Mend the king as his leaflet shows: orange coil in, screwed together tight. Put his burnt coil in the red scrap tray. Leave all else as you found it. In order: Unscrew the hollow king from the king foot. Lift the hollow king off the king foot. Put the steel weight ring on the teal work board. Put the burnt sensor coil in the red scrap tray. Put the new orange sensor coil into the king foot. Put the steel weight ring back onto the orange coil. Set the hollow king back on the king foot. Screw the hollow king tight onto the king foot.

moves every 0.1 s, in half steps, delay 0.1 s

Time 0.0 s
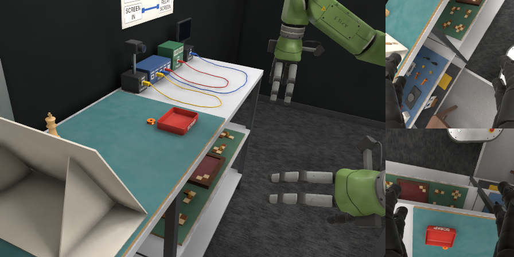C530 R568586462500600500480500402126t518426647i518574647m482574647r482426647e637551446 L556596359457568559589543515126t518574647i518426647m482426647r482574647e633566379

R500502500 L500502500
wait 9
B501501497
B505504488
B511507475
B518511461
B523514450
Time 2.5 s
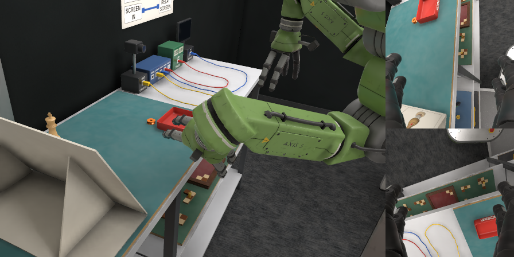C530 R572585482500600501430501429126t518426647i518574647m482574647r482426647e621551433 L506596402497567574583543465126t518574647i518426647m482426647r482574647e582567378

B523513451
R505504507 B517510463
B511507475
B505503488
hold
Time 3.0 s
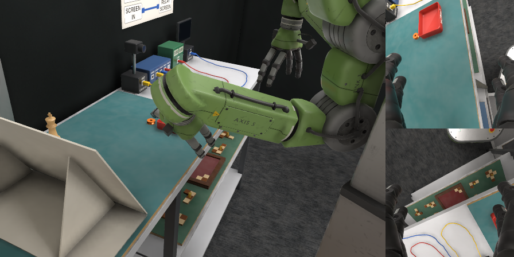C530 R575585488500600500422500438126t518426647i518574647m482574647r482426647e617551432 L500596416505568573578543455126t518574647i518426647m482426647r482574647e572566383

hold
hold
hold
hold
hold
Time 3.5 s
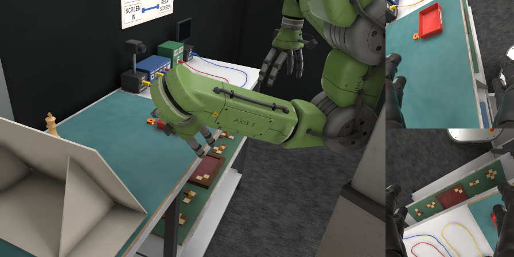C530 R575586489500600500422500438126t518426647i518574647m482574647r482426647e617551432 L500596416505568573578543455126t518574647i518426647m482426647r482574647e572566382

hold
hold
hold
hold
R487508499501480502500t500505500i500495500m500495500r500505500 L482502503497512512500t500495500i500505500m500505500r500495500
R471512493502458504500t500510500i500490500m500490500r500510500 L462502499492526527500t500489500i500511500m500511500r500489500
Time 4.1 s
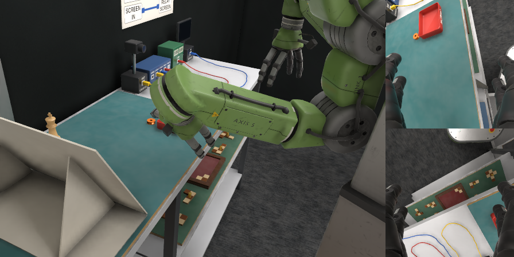C530 R575585488500600500422500437126t518426647i518574647m482574647r482426647e617552432 L500596416505568573578544454126t518574647i518426647m482426647r482574647e571567382

R453514488502436506500t500512500i500489500m500489500r500511500 L443500494488542542500t500488500i500512500m500512500r500488500
R443516483503420507500t500510500i500489500m500489500r500511500e501520508 L431500493486554552500t500490500i500511500m500511500r500489500e456516493
R435520480506406508500t500507500i500489500m500489500r500511500 L418500496484564559500t500493500i500511500m500511500r500489500
R432522479508402509500t500505500i500489500m500489500r500511500e503512503 L415500504482570558500t500495500i500511500m500511500r500489500e394530487
R430524478508398509500t500505500i500489500m500489500r500511500e498512510 L413498516482574558500t500495500i500511500m500511500r500489500e392522492
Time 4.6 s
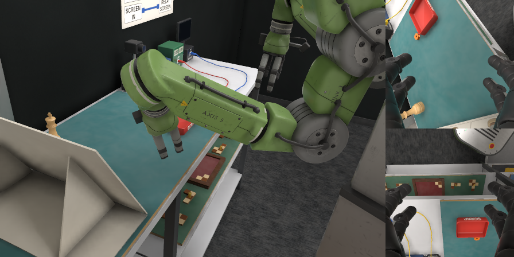C530 R561589484494600502478501402099t518442647i518556647m482556647r482444647e616556435 L483596414505577563527560424098t518558647i518444647m482444647r482556647e550573377

R428522479510398509500t500506500i500489500m500489500r500511500e494514511 L416498523483576555500t500494500i500511500m500511500r500489500e405500497
R428520481513398510500t500507499i500489495m500489495r500511495e490514513 L419496531482578554500t500493500i500511500m500511500r500489500e413482505
R430522478515398509500t500508500i500489491m500489491r500511491 L421498534481580552500t500492500i500511500m500511500r500489500e412482512
R430522478517400508500t500509499i500495495m500495495r500505495 L422498536481582547500t500491500i500505500m500505500r500495500
R430522478518400507500t500509495i500497495m500497495r500503495 L421498539482584543500t500491500i500504500m500504500r500496500
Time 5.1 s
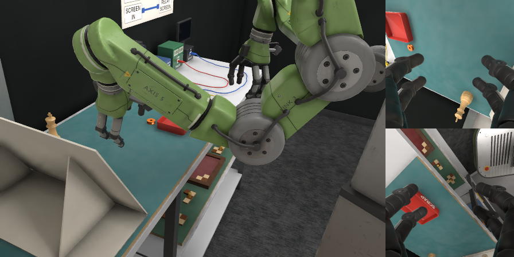C530 R542594477485599503563512423071t518452647i518539641m482539641r482461641e612559439 L462595419504588546446541427072t518548647i518460647m482460647r482540647e526571379

R430522478521400508500t500509492 L421500543481584541500t500491500
R430522478523400508500t500504499i500494497m500494497r500506497 L421500543482586538500t500498500i500509499m500509499r500491499
R429520476525398507500t500510503i500484495m500484495r500516495 L423500544480588535500t500488498i500524495m500524495r500476495
R429520476525398507500t500501498i500501500m500501500r500499500 L423498544480590530500t500497500i500503500m500503500r500497500
R430522478527400506500t500505497i500497499m500497499r500503499 L424500546479590527500t500499500i500493501m500493501r500507501
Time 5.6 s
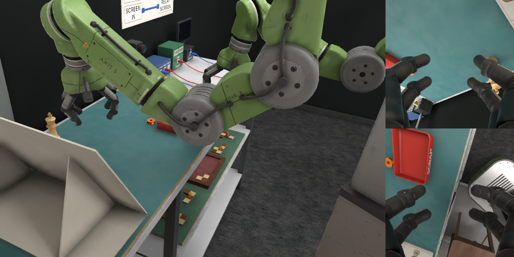C530 R524599470477597506597523504048t518465644i518529636m482529636r482471636e606560441 L441594429503596528401507486045t518535646i518475645m482475645r482525645e502568390

R428522481528402505500t500496495i500509502m500509502r500491502 L421500545480590524500
R428522479531402506500t500498497 L422500547480590520500
R430522478531404506500 L423500544481590517500
R437520480530412504500 L431502541481584512500
R447516484528424503500 L441502534482574510500
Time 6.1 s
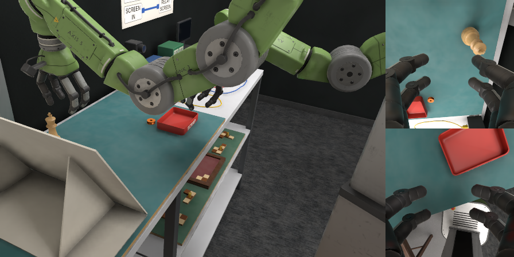C530 R505604464468595507558513581057t518463638i518536638m482536638r482464638e598561443 L421594439502600509422496562058t518537647i518463647m482463647r482537647e483559404

R458512488523440503500 L454500529487558506500
R471510493517458504500 L468502521491540504500
R484508498508478503500 L483504512495522504500
R494504501503492501500
hold
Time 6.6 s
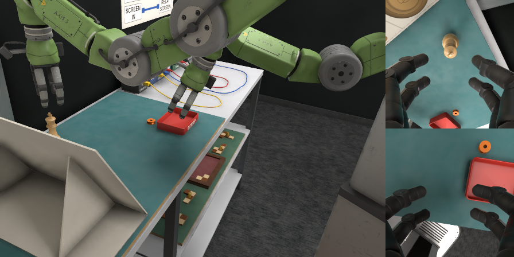C530 R497606461464593508521500598058t518463638i518537638m482537638r482463638e594561443 L412593444500600500452500588058t518537647i518463647m482463647r482537647e477552410

R502502504 Le501486493
hold
hold
R500504504 L500504504
R501506506 L498506505
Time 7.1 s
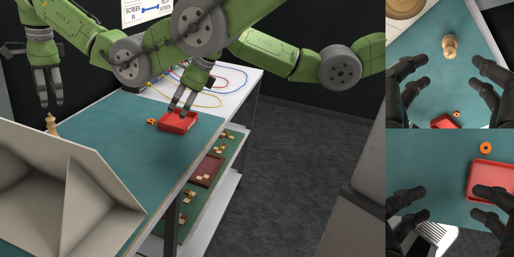C530 R497606461464593508521500598058t518463638i518537638m482537638r482463638e594561443 L412593444500600500451500587058t518537647i518463647m482463647r482537647e477553410

hold
L500504504
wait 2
L499508503500490500500t500496500i500504500m500504500r500496500
L498514501500480500500t500495500i500505500m500505500r500495500
L497520499500472500500t500495500i500505500m500505500r500495500
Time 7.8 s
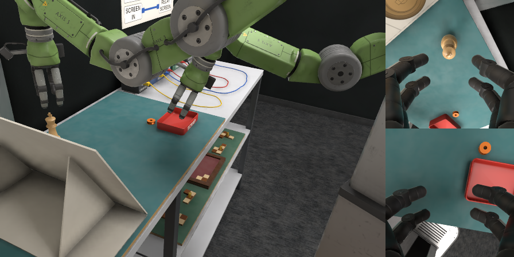C530 R497606462464593508521500598058t518463638i518537638m482537638r482463638e594561443 L412594444500600500447500585055t518535647i518464647m482464647r482536647e477553410

L496522500500468500500t500499500i500501500m500501500r500499500
L495524498500464500500t500492498i500512497m500512497r500488497
L495526498500464500500t500498500i500503500m500503500r500497500
L497534499500466500500t500493499i500510498m500510498r500490498
L497546499500470500500t500502501i500497501m500497501r500503501
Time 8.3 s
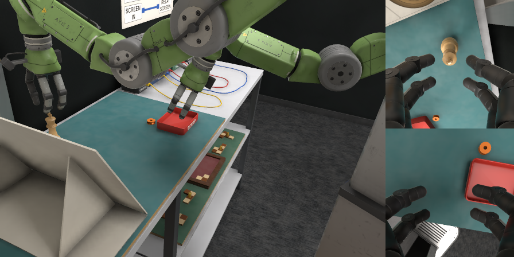C530 R497606462464593508521500598058t518463638i518537638m482537638r482463638e594561443 L411600443500600500425500566040t518529646i518473646m482473646r482527646e477553409

L498564501500482500500
L499580503
L499588503
L499584503
L499570503501500502500
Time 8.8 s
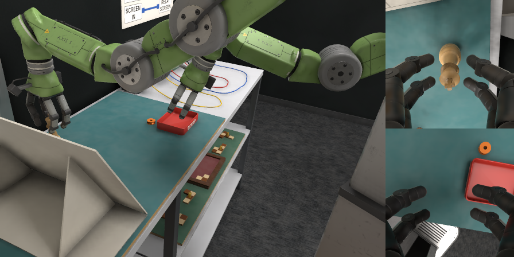C530 R497606462464593508521500598058t518463638i518537638m482537638r482463638e594561443 L410618443501600500418501557043t518530647i518471646m482471646r482529646e478555408

R502502504 L500552504
L501530502
hold
hold
hold
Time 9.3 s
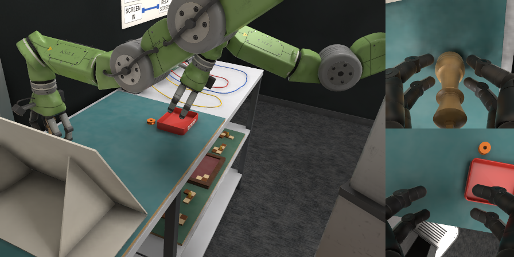C530 R497606462464593508521500598058t518463638i518537638m482537638r482463638e594561443 L410626443500600500418500557043t518530647i518471646m482471646r482529646e478555408

Lt500497500i500502500m500502500r500498500
Lt500491500i500508500m500508500r500492500
Lt500488500i500511500m500511500r500489500
Lt500488500i500511500m500511500r500489500
Lt500498499i500503499m500503499r500497499
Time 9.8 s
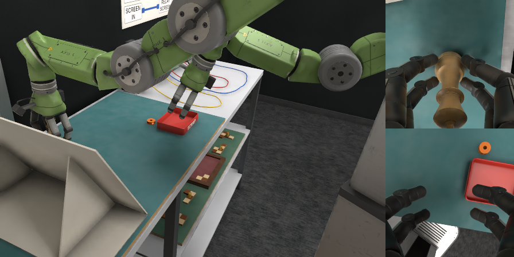C530 R497606462464593508521500598058t518463638i518537638m482537638r482463638e594561443 L410626443500600500418500557023t518519647i518480646m482478647r482521647e478555408

Lt500495497i500508497m500510496r500490496
Lt500490495i500514494m500518493r500483493
Li500514495r500483494
L502500504i500513495r500483494
L512488508500504500500t500496499i500510496m500513495r500485495
L527476512500510500500i500509497m500513496
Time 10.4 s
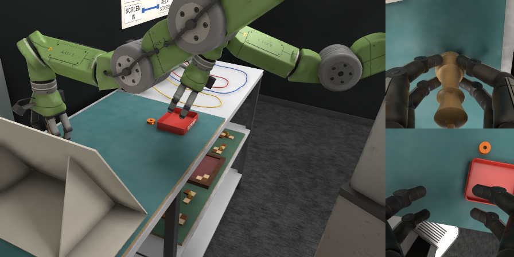C530 R497606462464593508521500598058t518463638i518537638m482537638r482463638e594561443 L411626443500600500418500558016t519515645i518483645m482481646r482520646e479556408

L551478522500518500500
L571490528498526501500t499495498i500512496m500515495r500483494
L581500530497530499500t499493498i500514495m500517494r500481493
L581504530499530498500t499492496i500516493m500519492r500479491
L579504531499528498500t499491496m500518492r500480492
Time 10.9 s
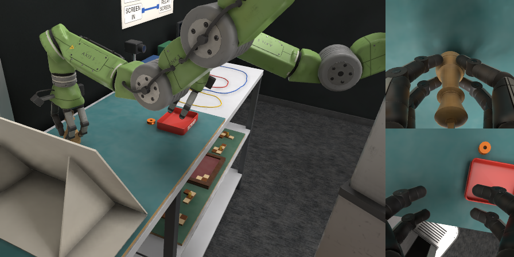C530 R497606462464593508521500598058t518463638i518537638m482537638r482463638e594561443 L426622448499600500431500572016t519515645i518483645m482481646r482520646e492567407

L581504530499528498500
L582502532499530498500
L583504530499530498500
L579504531499528498500
L573508527499526498500
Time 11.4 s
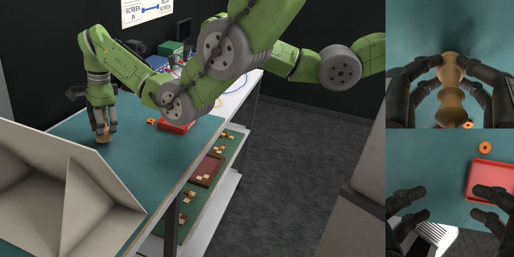C530 R497606462464593508521500598058t518463638i518537638m482537638r482463638e594561443 L447622455499600500451500587016t519515645i518483645m482481646r482521646e505574406

L548518521499518498500
L523528512
L505524507
hold
L501504502
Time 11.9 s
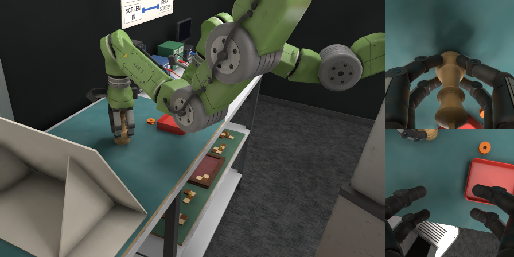C530 R497606462464593508521500598058t518463638i518537638m482537638r482463638e594561443 L455626458500600500461500592016t519515645i518483645m482481646r482520646e508575405

L501504502500500500500
L501506502t499487494i500521490m500523489r500475489
L501510502t499477487i500535479m500537478r500461478
L501516502t499471483i500541472m500544471r500455471
L501522502i500542472r500454470
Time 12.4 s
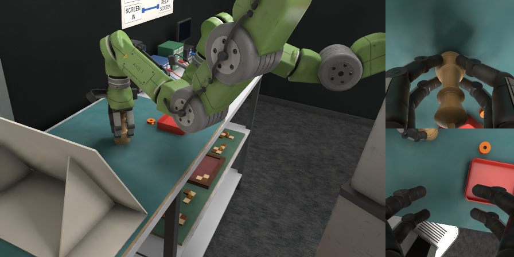C530 R497606462464593508521500598058t518463638i518537638m482537638r482463638e594561443 L455626458500600500461500592015t519514644i518483645m482481646r482520646e508575405

L501528502500498500500i500542471m500544470
L501532502497494499500
L501536502497488499500
L501538502497474499500
L501540502499458498500
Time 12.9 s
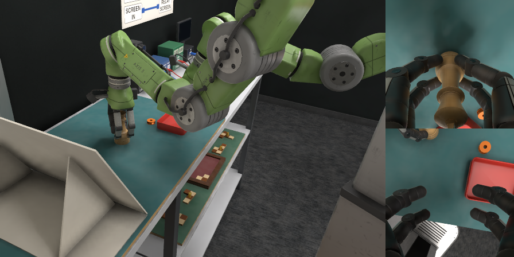C530 R498606461464593508521500598058t518463638i518537638m482537638r482463638e594561443 L455626458500600500453500588014t520513644i518483645m482481645r482520646e508575406

L501540502499446498500
L501538502499438498500
L501538502497436499500
L501538502498436501500
L501538502498436501500
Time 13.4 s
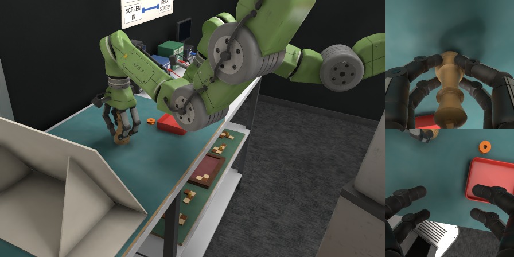C530 R498606461464593508521500598058t518463638i518537638m482537638r482463638e594561443 L455626458500600500416500555014t520513644i518482645m482480645r482520645e507574406

L501538502500440500500
L501538502499460498500
hold
hold
L501538502498498501500
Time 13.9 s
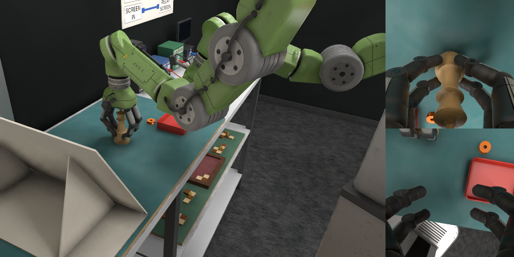C530 R498606461464593508521500598058t518463638i518537638m482537638r482463638e594561443 L455626458500600500404500529014t520513644i518482645m482481645r482520645e507574406

hold
hold
L500538500499492498500t498476486i500540475m500542474r500457474
L500530500499454498500t498481490i500534481m500536480r500463480
L500520500497412499500t498484492i500529485m500532484r500468484
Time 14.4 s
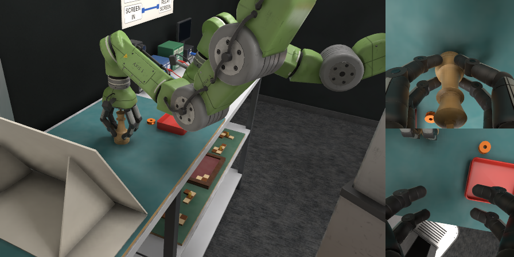C530 R498606462464593508521500598058t518463638i518537638m482537638r482463638e594561443 L455626458500600501402500518014t520513644i518483645m482481645r482520646e507574406

L501512502498390501500t498487494i500526488m500528487r500471487
L500510500498386501500t498488495i500523490m500525489r500474489
L500508500498384501500t498490496i500521491m500524490r500476490
L500506500498384501500t498491496i500520492m500522491r500477491
L500506500498384501500i500519492m500521491r500478491
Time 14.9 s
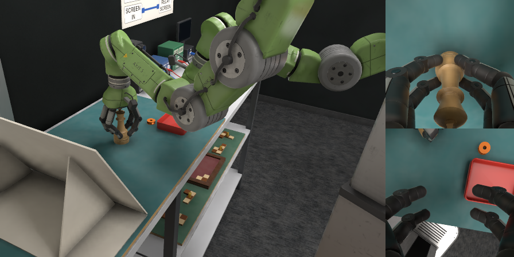C530 R497606462464593508521500598058t518463638i518537638m482537638r482463638e594561443 L455626459500600500431500428014t520513644i518483645m482481646r482520646e508574405

L500508500500384500500t499492496i500518492r500479491
L500508500500384500500i500517493m500520492r500479492
L500508500500384500500m500519492r500480492
L500508500499384498500t498493497
L501508502499384498500
